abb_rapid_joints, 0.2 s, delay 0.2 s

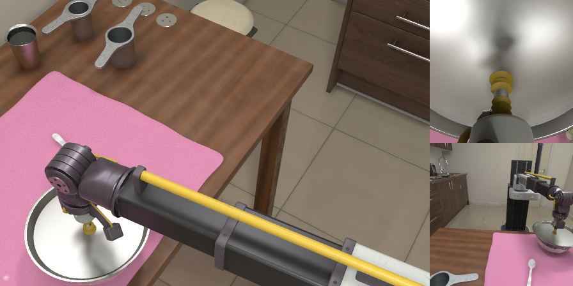R joints -7 90 143 151 0 -90 7, 819 90 82, 0 0 -100, 0 100 0, 40. Torso joints 531. Camera 339 448 1050, 32 -53 -78, -85 -53 2
MoveAbsJ [-6.7,90.3,143.0,151.0,0.0,-90.3,6.7], vmax, fine, tool0;
g_MoveTo 40.0;
Set_torso [530.6];

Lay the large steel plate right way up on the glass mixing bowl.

MoveAbsJ [-6.7,91.4,142.8,150.7,0.0,-91.3,6.7], vmax, fine, tool0;
